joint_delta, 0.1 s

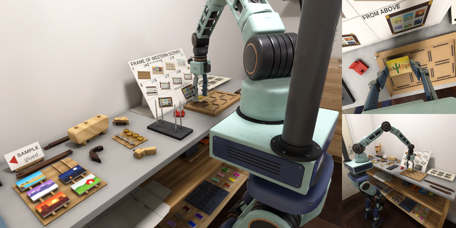R joints 43 51 8 83 -9 46 -33, 489 -356 62, 1 0 -100, 1 -100 0, 71. Torso joints 384. Base. Camera -164 573 477, 62 -66 -41, -75 -66 -6

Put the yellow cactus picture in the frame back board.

R498500499506500494503492
